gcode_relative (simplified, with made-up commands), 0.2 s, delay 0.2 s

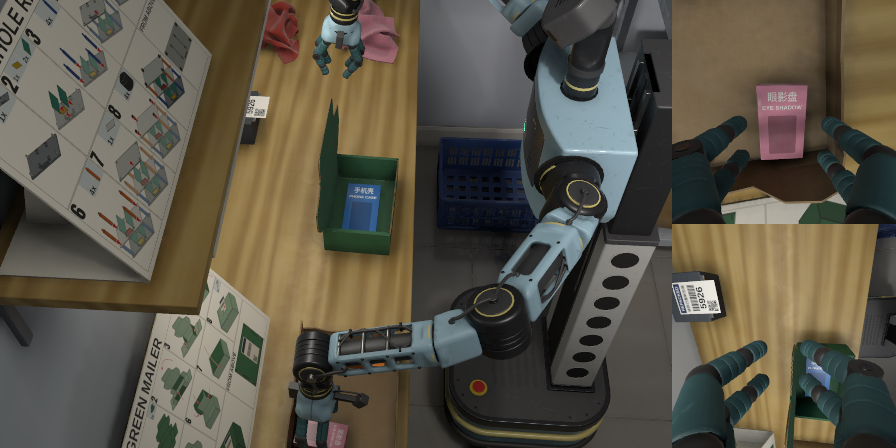R 528 -219 1070, 13 -1 -99, -99 4 -13, 30, tips 19 -23 131, 19 23 131, -19 23 131, -19 -23 131. L 503 533 856, 1 8 -100, 13 99 8, 68, tips 19 42 131, 19 -42 131, -19 -43 131, -19 42 131. Base. Camera 372 1148 2235, 8 -62 -78, -100 -9 -3

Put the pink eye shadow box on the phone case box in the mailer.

T1 G91 G1 X0.0 Y0.0 Z0.0 A0.0 B0.0 C0.0 S29.4
T2 G91 G1 X-0.7 Y0.0 Z-10.6 A0.0 B0.0 C0.0 S61.2
T2 M100 (thumb) 0.0 2.5 0.1
T2 M100 (index) 0.0 -4.3 0.1
T2 M100 (middle) 0.0 -4.3 0.1
T2 M100 (ring) 0.0 4.3 0.1
